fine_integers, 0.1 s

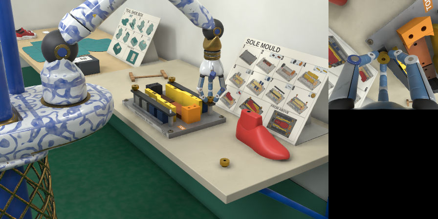R 569 -111 913, -1 -1 -100, -43 90 0, 25, tips 0 -20 148, 18 11 148, -17 10 147. Base. Camera -317 -1254 1487, 47 79 -40, 85 -52 -1
56892,-11101,91263,6842,-30579,55,2472,0,-1975,14770,1807,1065,14803,-1749,1040,14719,0,0,0

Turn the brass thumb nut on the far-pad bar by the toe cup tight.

56895,-11061,91173,6838,-30576,46,788,0,-175,13670,-593,-335,13103,351,-260,13219,1,-9,0
